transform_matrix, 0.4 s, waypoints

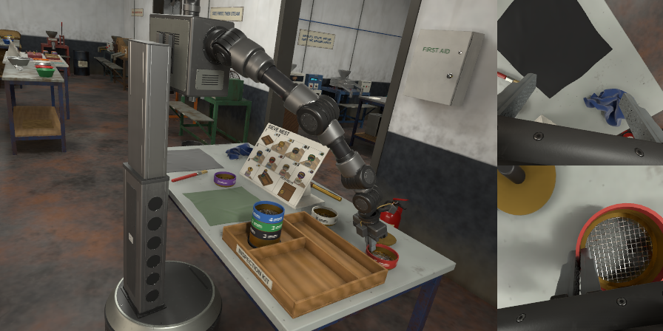R 388 -757 30, 37 -7 -93, -18 -98 0, 4. L 320 380 323, 0 -1 -100, 87 50 -1, 110. Base. Camera -649 -1288 654, 60 72 -34, 79 -60 12
right matrix: 0.913 -0.179 0.366 0.388 -0.166 -0.984 -0.066 -0.757 0.372 -0.001 -0.928 0.030; gripper: 0.004
left matrix: -0.499 0.867 -0.003 0.320 0.867 0.499 -0.005 0.380 -0.003 -0.005 -1.000 0.323; gripper: 0.110
base: 0.000 0.000 0.000

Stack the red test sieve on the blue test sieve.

right matrix: 0.913 -0.179 0.366 0.388 -0.166 -0.984 -0.067 -0.757 0.372 0.000 -0.928 0.046; gripper: 0.000
